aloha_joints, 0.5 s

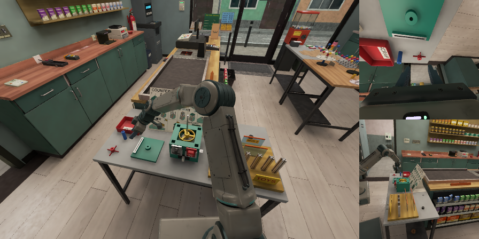R joints -4 47 35 90 17 31 -77, 568 395 141, 1 61 -79, -100 1 0, 46. Torso joints 517. Base. Head -1 41. Camera 8 149 733, 75 -2 -66, -3 -100 0
[-0.067, 0.820, 0.614, 1.572, 0.290, 0.550, -1.339, 0.42, 0.517, 0.000, 0.000, 0.000, -0.025, 0.724]

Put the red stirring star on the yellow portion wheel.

[-0.323, 1.053, 0.549, 1.228, 0.209, 0.623, -1.274, 0.42, 0.517, 0.000, 0.000, 0.000, -0.028, 0.725]
